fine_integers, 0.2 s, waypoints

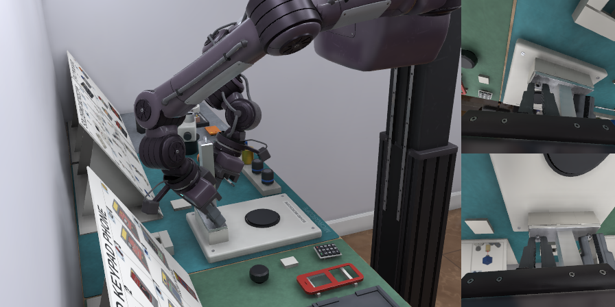R 452 9 73, 50 4 -87, -8 100 0, 8. L 450 95 72, -49 -14 -86, 28 -96 0, 12. Base. Camera 686 957 595, -28 -88 -39, -95 32 -4
45237,940,7317,-1104,26156,293,789,44974,9452,7243,29343,4260,-7970,1151,0,0,0

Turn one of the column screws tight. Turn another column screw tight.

45121,904,7243,-1208,26142,335,1589,44997,9426,7170,29345,4238,-7891,1592,37,9,2
